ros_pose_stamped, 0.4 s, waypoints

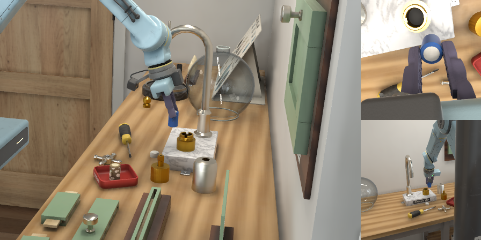R 637 14 984, 34 -1 -94, -4 -100 0, 23. Base. Camera 791 -1356 1415, -9 94 -32, 99 12 6
pose: {position: {x: 0.6372, y: 0.0137, z: 0.9841}, orientation: {x: 0.984, y: -0.022, z: 0.175, w: 0.003}}
gripper: {position: 0.0231}
base: {forward: 0.0000, left: 0.0000, turn_left: 0.000}

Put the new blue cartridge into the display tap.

pose: {position: {x: 0.6709, y: 0.0298, z: 0.9690}, orientation: {x: 0.984, y: -0.028, z: 0.178, w: 0.002}}
gripper: {position: 0.0136}
base: {forward: -0.0001, left: 0.0000, turn_left: 0.000}
